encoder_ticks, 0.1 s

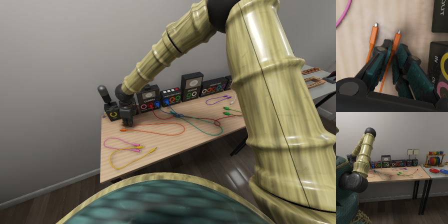R joints 128 -9 53 104 -47 -37 -17, 547 287 869, -2 17 -98, 99 13 0, 14. Torso joints 565. Base. Head 5 46. Camera 130 6 1415, 70 6 -72, 8 -100 0
3506,1947,2646,3233,1513,1629,1858,14,565,0,0,2048,2100,2569

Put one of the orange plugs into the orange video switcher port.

3502,1941,2641,3232,1510,1636,1861,14,565,0,0,2048,2100,2568
